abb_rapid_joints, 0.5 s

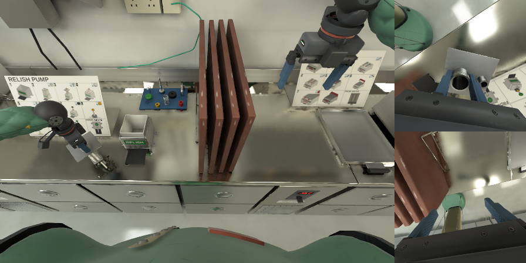R joints 65 60 -46 138 98 -114 75, 507 -268 1346, 0 0 -100, 0 -100 0, 110. L joints 56 85 -85 125 -110 68 1, 504 491 1001, 0 0 -100, 68 73 0, 38. Torso joints 901. Base. Camera 133 3 1650, 58 1 -81, 2 -100 0
T_ROB_R: MoveAbsJ [64.9,60.1,-45.6,138.1,98.3,-113.8,74.8], vmax, fine, tool0;
T_ROB_R: g_MoveTo 110.0;
T_ROB_L: MoveAbsJ [56.0,85.4,-84.9,124.9,-109.8,68.2,0.6], vmax, fine, tool0;
T_ROB_L: g_MoveTo 37.8;
Set_torso [900.8];
Set_base [0.0,0.0,0.0];

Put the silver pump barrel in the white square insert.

T_ROB_R: MoveAbsJ [64.9,60.3,-45.6,138.2,98.4,-113.7,74.8], vmax, fine, tool0;
T_ROB_L: MoveAbsJ [56.7,86.2,-83.8,125.8,-108.4,69.5,2.5], vmax, fine, tool0;
T_ROB_L: g_MoveTo 0.3;
Set_base [0.0,-0.2,0.0];
